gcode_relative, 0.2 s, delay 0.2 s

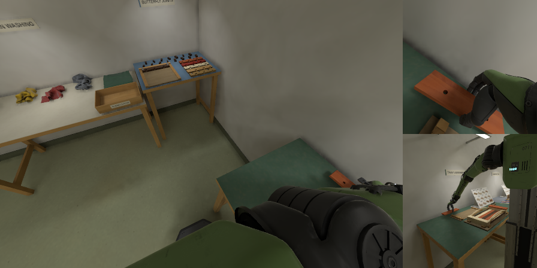R -9 -799 57, 1 -6 -100, 10 -99 6, 53, tips 15 11 125, 24 79 125, 6 80 125, -10 38 58. Base. Head -23 51. Camera 119 -29 735, 57 -24 -78, -39 -92 0

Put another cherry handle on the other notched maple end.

G91 G1 X0.0 Y0.0 Z0.0 A0.0 B0.0 C0.0 S38.5
